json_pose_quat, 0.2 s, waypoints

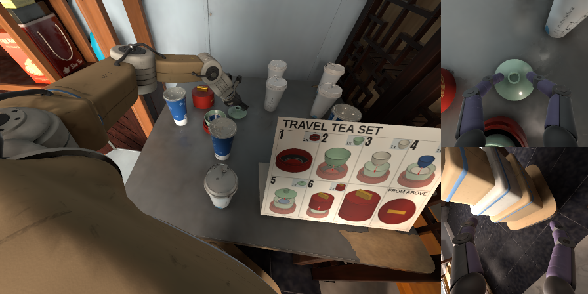R 173 -283 723, -28 60 -75, 75 -35 -56, 126, tips 0 -74 146, 0 74 147. L 630 374 803, 61 4 -79, 7 -100 0, 39, tips 0 29 146, 0 -26 146. Base. Camera 88 47 1287, 49 39 -78, 62 -78 0
{"right": {"position": [0.173, -0.283, 0.723], "rotation": [0.353, -0.822, -0.446, -0.020], "gripper": 0.126, "thumb": [0.000, -0.074, 0.146], "index": [0.000, 0.074, 0.147]}, "left": {"position": [0.630, 0.374, 0.803], "rotation": [0.010, -0.945, -0.033, -0.324], "gripper": 0.039, "thumb": [0.000, 0.029, 0.146], "index": [0.000, -0.026, 0.146]}, "base": [0.000, 0.000, 0.000]}

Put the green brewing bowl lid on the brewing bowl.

{"right": {"position": [0.172, -0.284, 0.723], "rotation": [0.354, -0.822, -0.446, -0.022]}, "left": {"position": [0.630, 0.374, 0.793], "rotation": [0.014, -0.945, -0.036, -0.325], "gripper": 0.045, "thumb": [0.000, 0.031, 0.147], "index": [0.000, -0.030, 0.147]}, "base": [0.001, 0.000, 0.000]}
